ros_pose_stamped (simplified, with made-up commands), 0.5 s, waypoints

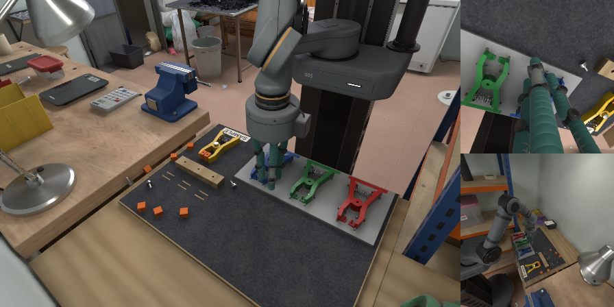R 501 46 67, -1 1 -100, 91 -41 -1, 28. Base. Camera 902 260 529, -59 -48 -65, -59 81 -7
pose: {position: {x: 0.5014, y: 0.0462, z: 0.0669}, orientation: {x: -0.838, y: -0.545, z: 0.001, w: 0.005}}
gripper: {position: 0.0281}
base: {forward: 0.0000, left: 0.0000, turn_left: 0.000}

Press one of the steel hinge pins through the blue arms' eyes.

pose: {position: {x: 0.5387, y: -0.0272, z: 0.0495}, orientation: {x: -0.705, y: -0.710, z: -0.001, w: 0.000}}
base: {forward: 0.0000, left: -0.0001, turn_left: 0.000}
